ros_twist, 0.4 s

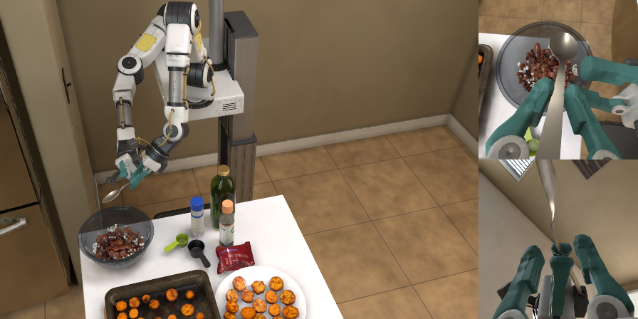R 333 469 238, 9 97 23, -45 24 -86, 30. L 313 495 260, 68 11 -73, -8 -97 -22, 10. Camera 370 1631 1346, -23 -70 -67, -96 28 3

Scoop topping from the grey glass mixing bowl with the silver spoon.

right_twist: {linear: {x: -0.017, y: -0.181, z: -0.021}, angular: {x: 0.00, y: 0.00, z: 0.00}}
right_gripper: {position: 0.030}
left_twist: {linear: {x: 0.004, y: 0.018, z: -0.054}, angular: {x: 0.26, y: 0.22, z: 0.18}}
left_gripper: {position: 0.000}
